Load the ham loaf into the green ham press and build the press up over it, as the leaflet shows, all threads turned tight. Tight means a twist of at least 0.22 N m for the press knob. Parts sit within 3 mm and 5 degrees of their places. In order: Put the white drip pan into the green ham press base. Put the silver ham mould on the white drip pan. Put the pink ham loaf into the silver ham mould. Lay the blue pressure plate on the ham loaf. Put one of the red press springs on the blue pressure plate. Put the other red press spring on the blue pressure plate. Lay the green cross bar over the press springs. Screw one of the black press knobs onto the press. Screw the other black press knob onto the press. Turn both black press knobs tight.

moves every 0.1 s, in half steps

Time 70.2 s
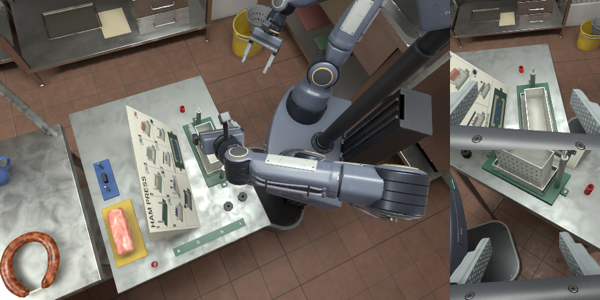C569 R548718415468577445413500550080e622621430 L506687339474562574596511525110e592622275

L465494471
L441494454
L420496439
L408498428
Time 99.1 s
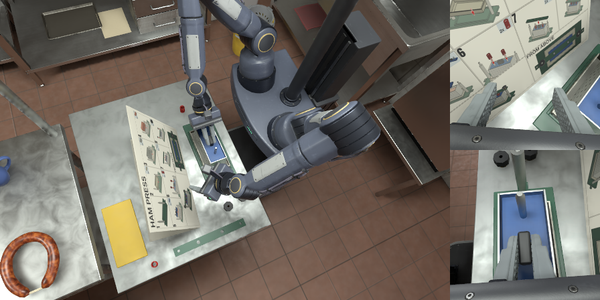C569 R510750350525577441408500461014e489642431 L498733310444577531548500587066e576625308

hold
R503500501498500501512 L509498487
L514498470
L520498454
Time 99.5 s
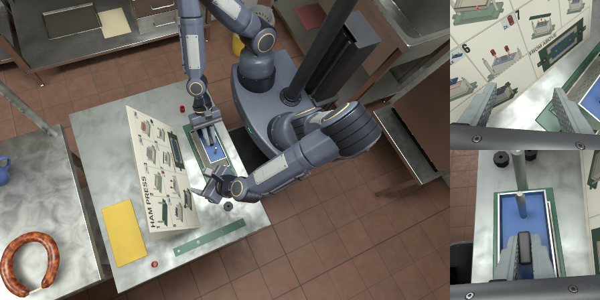C569 R510750350525577441408500461014e488643431 L499732307444577531549500587066e576625308

R501498502 L524500445
L521500453
R502496504 L517498467
R501478502 L510498484
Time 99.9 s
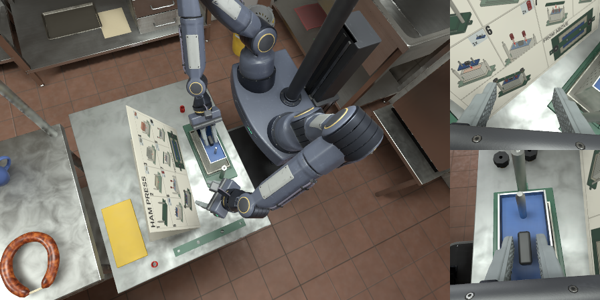C569 R510750350525577441408500461026e488643431 L503733297444577531548500587066e577626306

R501456502 L503498496
R498440505
R494432514502502499522
R478436540502504499500
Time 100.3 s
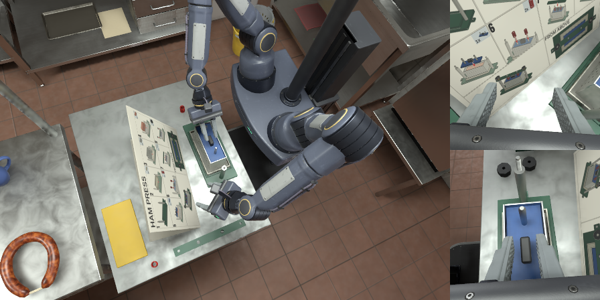C569 R509738351525577441408500461026e501632434 L504733296444577531549500587066e577626306

R461448569500508500500
R446470592500516500500
R438490605500520500500
R435512611499524498500
